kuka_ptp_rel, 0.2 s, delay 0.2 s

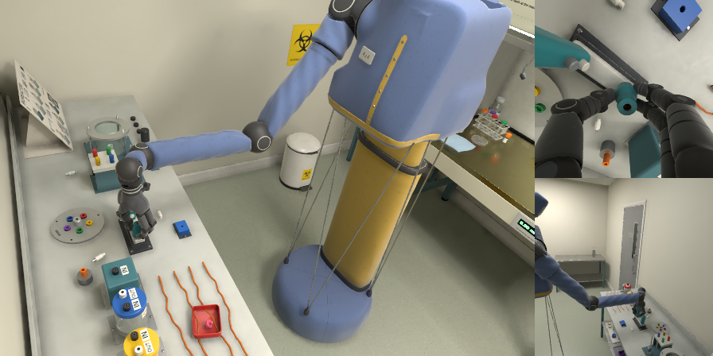R joints 37 -3 11 60 -53 -100 -73, 926 -202 76, -2 2 -100, -47 88 2, 25, tips 0 -24 176, 15 24 178, -15 24 177. Torso joints 926. Base. Camera 1231 767 1137, -52 -58 -62, -81 57 14

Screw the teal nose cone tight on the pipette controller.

PTP_REL {A1 -1.47, A2 0.36, A3 -2.86, A4 2.39, A5 10.70, A6 0.47, A7 14.06}
GRIP(10.3)
